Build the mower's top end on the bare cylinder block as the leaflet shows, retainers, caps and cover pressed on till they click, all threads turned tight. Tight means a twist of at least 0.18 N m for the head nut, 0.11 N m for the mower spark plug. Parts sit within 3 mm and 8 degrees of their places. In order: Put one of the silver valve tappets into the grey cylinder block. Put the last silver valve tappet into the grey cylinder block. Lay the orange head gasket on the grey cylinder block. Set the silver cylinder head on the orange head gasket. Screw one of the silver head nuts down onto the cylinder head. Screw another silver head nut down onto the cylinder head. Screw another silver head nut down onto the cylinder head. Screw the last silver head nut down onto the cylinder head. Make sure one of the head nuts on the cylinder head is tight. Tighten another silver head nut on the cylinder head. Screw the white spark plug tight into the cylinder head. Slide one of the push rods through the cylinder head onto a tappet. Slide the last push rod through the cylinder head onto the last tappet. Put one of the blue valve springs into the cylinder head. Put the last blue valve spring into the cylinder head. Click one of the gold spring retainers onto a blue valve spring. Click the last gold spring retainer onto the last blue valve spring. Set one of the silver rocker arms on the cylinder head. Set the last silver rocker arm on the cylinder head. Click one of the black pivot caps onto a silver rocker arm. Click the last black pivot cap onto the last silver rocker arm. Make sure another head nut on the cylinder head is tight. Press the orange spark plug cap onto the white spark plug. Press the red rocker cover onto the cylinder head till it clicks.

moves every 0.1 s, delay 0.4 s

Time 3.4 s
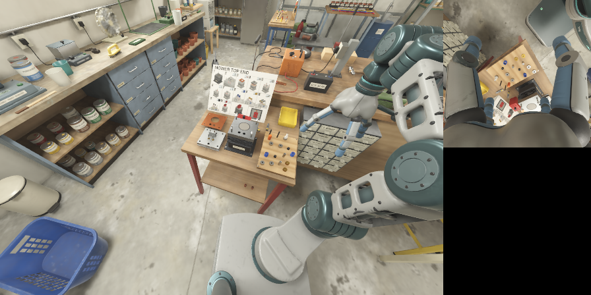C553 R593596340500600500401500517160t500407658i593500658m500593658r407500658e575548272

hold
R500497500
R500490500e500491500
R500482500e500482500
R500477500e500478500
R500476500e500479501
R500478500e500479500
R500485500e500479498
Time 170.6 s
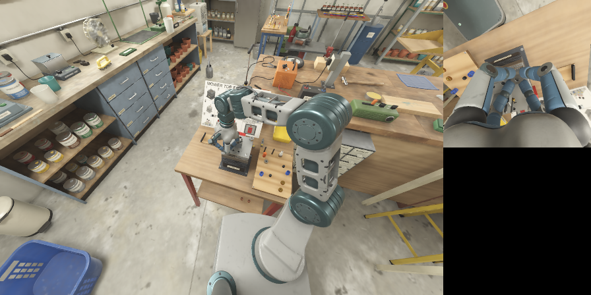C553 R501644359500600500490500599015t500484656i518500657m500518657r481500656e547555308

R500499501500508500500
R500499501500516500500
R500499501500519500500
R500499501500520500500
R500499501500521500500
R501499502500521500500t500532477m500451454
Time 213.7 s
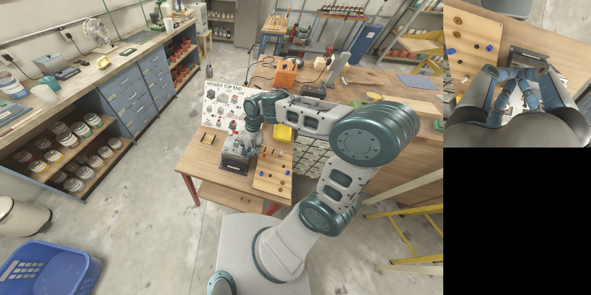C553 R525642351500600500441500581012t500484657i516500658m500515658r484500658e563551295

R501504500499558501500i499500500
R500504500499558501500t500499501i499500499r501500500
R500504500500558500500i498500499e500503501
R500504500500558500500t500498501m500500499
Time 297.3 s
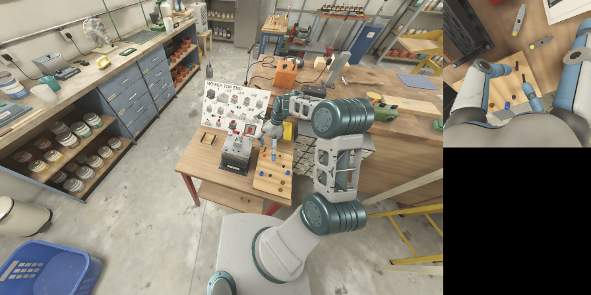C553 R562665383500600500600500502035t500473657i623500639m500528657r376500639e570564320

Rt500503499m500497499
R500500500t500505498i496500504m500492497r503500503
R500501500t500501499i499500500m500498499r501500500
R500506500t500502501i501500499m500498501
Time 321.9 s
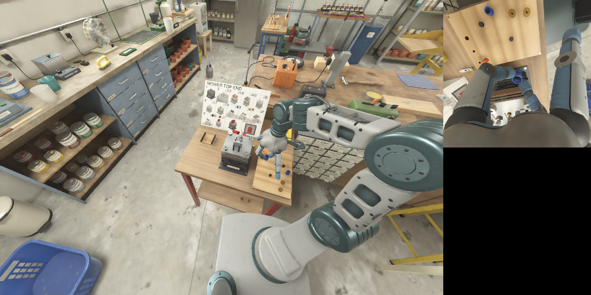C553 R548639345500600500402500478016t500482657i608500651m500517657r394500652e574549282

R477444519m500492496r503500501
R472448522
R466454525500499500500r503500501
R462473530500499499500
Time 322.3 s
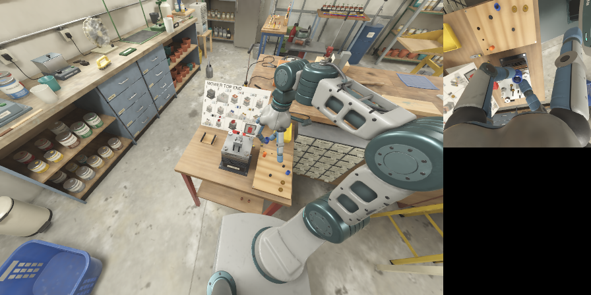C553 R542613350499600500403500477016t500482657i609500650m500517657r398500654e572548284

R460496532
R466526527
R476549519500499500500
R488560510
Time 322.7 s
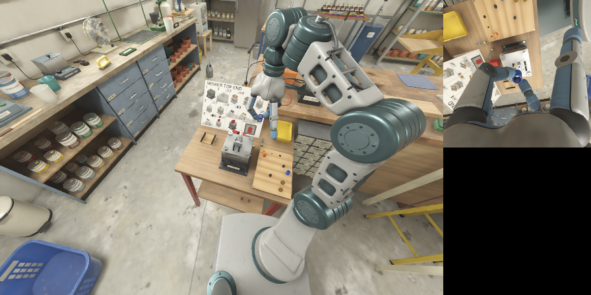C553 R531590359499600500403499476016t500482657i609500650m500517657r402500655e562550298

R493562506
R496558503
R498551501
R500538500
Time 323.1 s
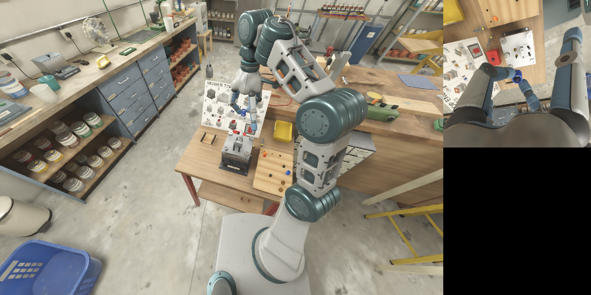C553 R517598370500600499403500475016t500482657i609500650m500517657r403500656e552553310

R500526500
R500514500
hold
hold
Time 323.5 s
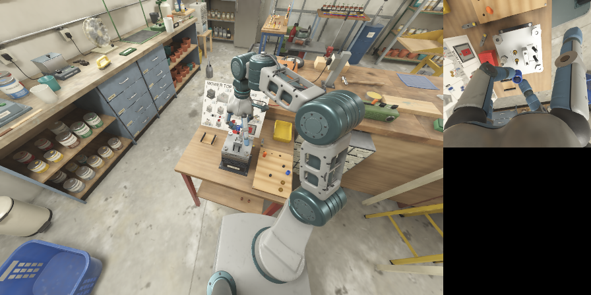C553 R515623371500600499403500475016t500482657i609500650m500517657r403500656e552555310

hold
R501505500
R501510500
R501513500
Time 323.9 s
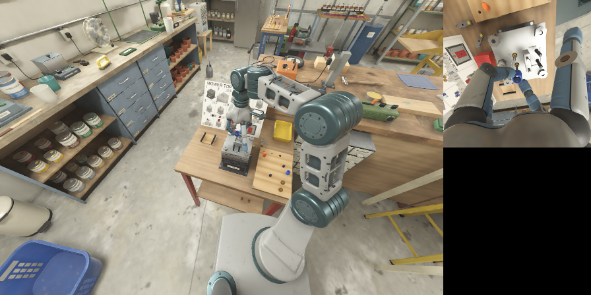C553 R515630371500600500403500475016t500482657i609500650m500517657r403500656e552555311

R500515500
R500516500
R500514500
R500511500
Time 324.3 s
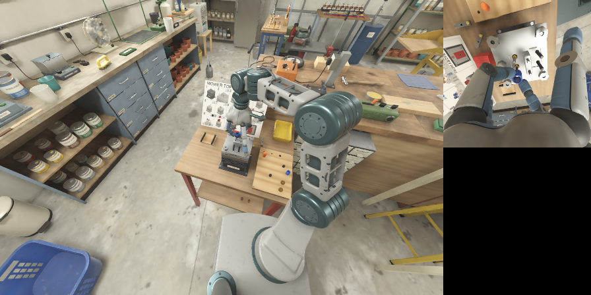C553 R515633371500600500403500475016t500482657i609500650m500517657r403500656e552556311

R500509499
R500506500
R500503500
hold
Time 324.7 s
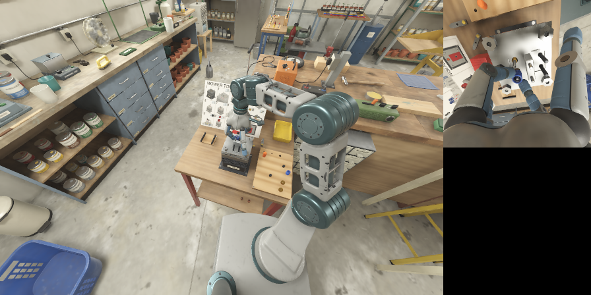C553 R515639371500600500403500475016t500482657i609500650m500517657r403500656e552557312

hold
Rt500504498m500494497
Rt500501499m500498499
Rt500499500m500501500
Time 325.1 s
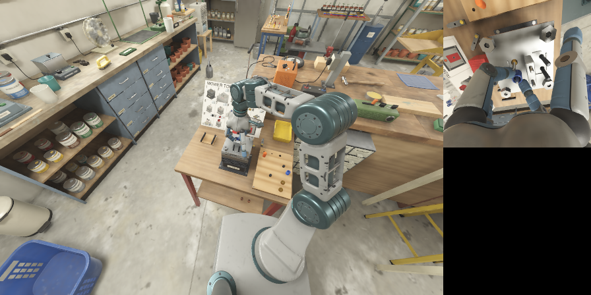C553 R515641371500600500403500475016t500482657i609500650m500517657r403500656e552557312

Rt500497500m500503500
Rt500496500m500503500
Rt500497500
Ri507500495m500503500r488500494
Rr482500490
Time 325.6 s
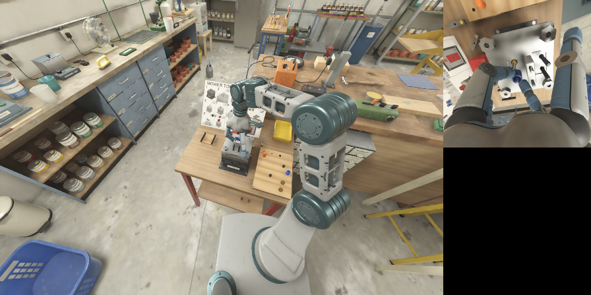C553 R515641371500600500403500475019t500481657i609500650m500519657r403500656e552557312

Ri506500495r482500489
Ri506500495r486500490
Ri506500495r489500491
Ri506500495
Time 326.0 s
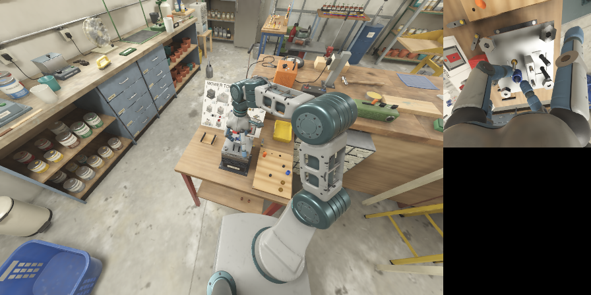C553 R515641371500600500403500475025t500477657i612500648m500522657r398500653e552557312

Ri506500495r495500496
hold
hold
R500489500t500499500m500501500
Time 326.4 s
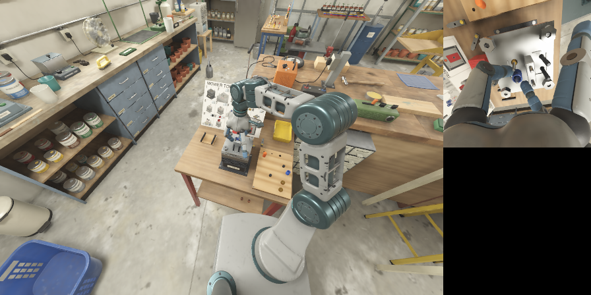C553 R515641371500600500403500475026t500477657i619500643m500523657r380500641e552557312

R502477499
R512468496500502500500
R524466491500504500500t500499500m500501500
R541482485500505500500
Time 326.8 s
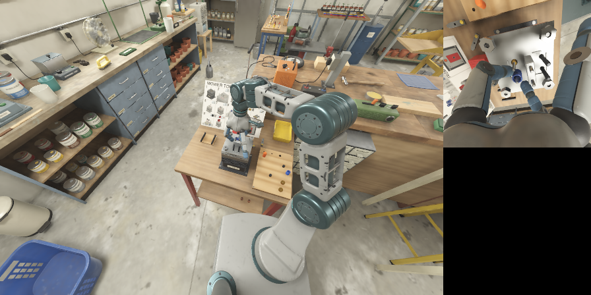C553 R515641371500600500403500475026t500477657i623500639m500523657r376500638e552557312

R553504481500506500500t500499500m500501500
R558520480500506500500m500501500
R556527479499507500500t500499500m500501500
R553532480499507500500
